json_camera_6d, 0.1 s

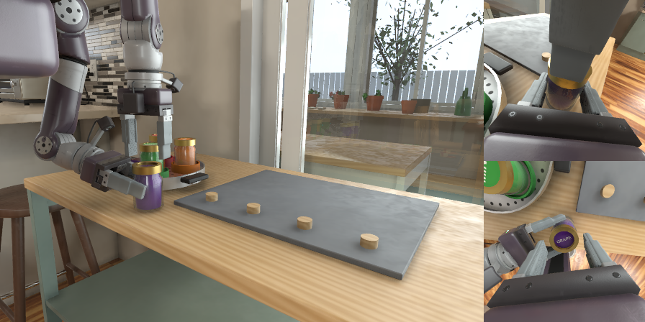R -189 -20 652, -1 98 21, 94 8 -32, 68. L -193 51 665, 92 37 -13, -22 20 -95, 59. Base. Camera 245, 2 -98 -22
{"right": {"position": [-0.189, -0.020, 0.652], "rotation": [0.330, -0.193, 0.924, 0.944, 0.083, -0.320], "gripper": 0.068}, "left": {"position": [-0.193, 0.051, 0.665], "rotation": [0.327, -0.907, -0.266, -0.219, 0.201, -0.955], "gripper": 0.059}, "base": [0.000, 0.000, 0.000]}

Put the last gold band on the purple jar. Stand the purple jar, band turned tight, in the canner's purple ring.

{"right": {"position": [-0.190, -0.018, 0.652], "rotation": [0.333, -0.192, 0.923, 0.943, 0.083, -0.323], "gripper": 0.068}, "left": {"position": [-0.193, 0.051, 0.666], "rotation": [0.329, -0.906, -0.266, -0.218, 0.201, -0.955], "gripper": 0.049}, "base": [0.000, 0.000, 0.000]}
